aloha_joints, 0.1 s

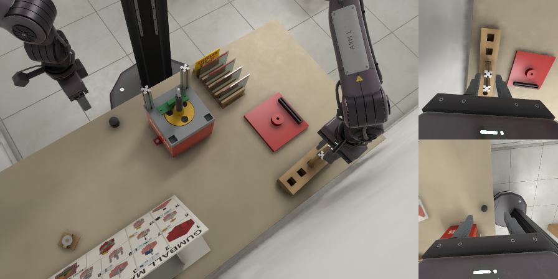R joints 118 54 -122 132 -72 6 50, 357 -204 1002, 0 0 -100, -91 -42 -1, 70. L joints 97 36 -130 44 -68 29 42, 604 442 947, 0 0 -100, -87 -50 0, 34. Torso joints 788. Base. Camera 816 9 1783, -34 13 -93, 18 98 7
[1.702, 0.636, -2.269, 0.775, -1.184, 0.507, 0.727, 0.31, 2.057, 0.944, -2.129, 2.307, -1.265, 0.098, 0.866, 0.64, 0.788, 0.000, 0.000, 0.000]

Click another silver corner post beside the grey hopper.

[1.629, 0.623, -2.227, 0.727, -1.161, 0.484, 0.716, 0.31, 2.065, 0.946, -2.125, 2.309, -1.271, 0.107, 0.868, 0.64, 0.785, 0.000, 0.000, 0.000]
